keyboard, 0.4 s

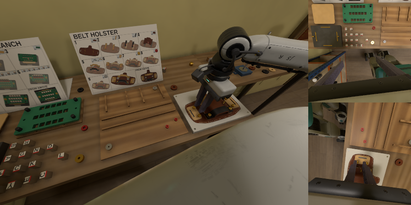R 192 390 284, 1 100 0, -31 0 95, 23. L -378 159 0, 0 100 0, 90 0 43, 128. Base. Head -25 52. Camera 474, 0 79 62, 100 0 0

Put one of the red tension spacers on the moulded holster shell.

R> a80 f22 s14
